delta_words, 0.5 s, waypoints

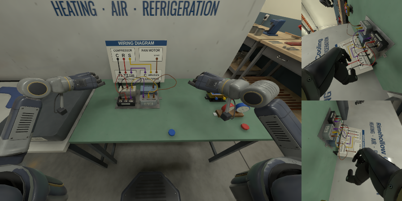R 241 334 402, 13 64 76, -93 -19 32, 15, tips 17 25 107, 17 68 108, 7 43 74, -10 40 66, -21 39 60. L -297 345 434, -12 55 82, -99 2 -16, 15, tips 17 -26 106, 17 -68 107, 6 -44 74, -10 -40 66, -22 -39 59. Base. Camera 570, 0 74 67, 100 0 0

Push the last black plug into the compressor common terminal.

done
